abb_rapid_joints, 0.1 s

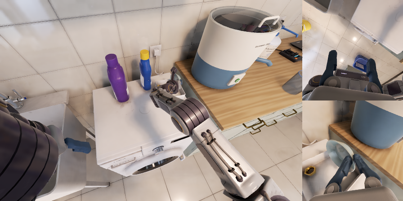R joints 110 -1 -11 63 51 -11 14, 543 -464 982, 29 -87 -40, -76 -47 46, 3. L joints 165 -11 32 71 61 -91 -28, 360 80 1218, 0 0 -100, 0 -100 0, 72. Torso joints 454. Base. Camera 220 -41 1488, 49 -33 -81, -57 -82 0
T_ROB_R: MoveAbsJ [110.1,-1.5,-10.7,63.3,51.2,-10.5,14.0], vmax, fine, tool0;
T_ROB_R: g_MoveTo 2.7;
T_ROB_L: MoveAbsJ [165.1,-10.8,31.6,71.1,60.7,-91.3,-27.5], vmax, fine, tool0;
T_ROB_L: g_MoveTo 72.0;
Set_torso [453.8];
Set_base [0.0,0.0,0.0];

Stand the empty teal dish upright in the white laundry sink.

T_ROB_R: MoveAbsJ [122.7,4.8,-6.4,72.9,45.1,-10.8,14.0], vmax, fine, tool0;
T_ROB_R: g_MoveTo 0.0;
T_ROB_L: MoveAbsJ [165.1,-10.9,31.6,71.0,60.7,-91.4,-27.5], vmax, fine, tool0;
